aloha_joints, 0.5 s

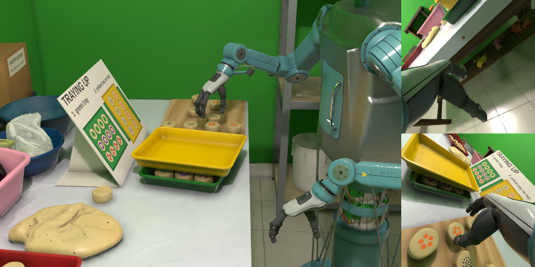R joints 18 45 -10 119 54 -72 -4, 466 -260 865, 3 5 -100, 83 55 5, 69, tips 15 5 124, 21 89 126, 4 89 126. L joints -31 28 -14 129 -9 -52 36, 275 240 695, 0 0 -100, -100 0 0, 96, tips 15 12 123, 21 -106 124, 4 -106 125. Torso joints 277. Base. Camera 560 1309 1449, -3 -92 -39, -100 4 -1
[-0.533, 0.490, -0.239, 2.256, -0.155, -0.905, 0.624, 1.00, 0.015, 0.012, 0.123, 0.021, -0.106, 0.124, 0.004, -0.106, 0.125, 0.320, 0.777, -0.175, 2.080, 0.941, -1.265, -0.064, 0.72, 0.015, 0.005, 0.124, 0.021, 0.089, 0.126, 0.004, 0.089, 0.126, 0.277, 0.000, 0.000, 0.000]

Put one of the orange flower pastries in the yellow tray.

[-0.533, 0.490, -0.239, 2.256, -0.155, -0.905, 0.624, 1.00, 0.015, 0.012, 0.123, 0.021, -0.106, 0.124, 0.004, -0.106, 0.125, 0.295, 0.745, -0.200, 2.058, 0.835, -1.274, -0.025, 0.72, 0.015, 0.005, 0.124, 0.021, 0.089, 0.126, 0.004, 0.089, 0.126, 0.277, 0.000, 0.000, 0.000]
